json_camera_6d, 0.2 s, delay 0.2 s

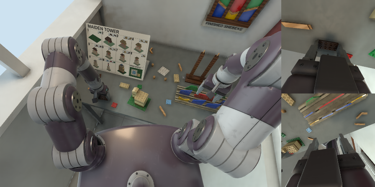R 321 8 641, 0 46 89, 85 47 -25, 71. L -245 22 865, 0 47 88, 98 16 -9, 63. Base. Camera 789, 0 -47 -88
{"right": {"position": [0.321, 0.008, 0.641], "rotation": [0.527, -0.755, 0.390, 0.850, 0.466, -0.246], "gripper": 0.071}, "left": {"position": [-0.245, 0.022, 0.865], "rotation": [0.179, -0.869, 0.461, 0.984, 0.157, -0.086], "gripper": 0.063}, "base": [0.000, 0.000, 0.000]}

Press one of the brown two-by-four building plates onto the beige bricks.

{"right": {"position": [0.321, 0.008, 0.641], "rotation": [0.527, -0.756, 0.389, 0.850, 0.466, -0.245], "gripper": 0.071}, "left": {"position": [-0.236, 0.007, 0.834], "rotation": [0.153, -0.873, 0.464, 0.988, 0.134, -0.074], "gripper": 0.053}, "base": [0.000, 0.000, 0.000]}
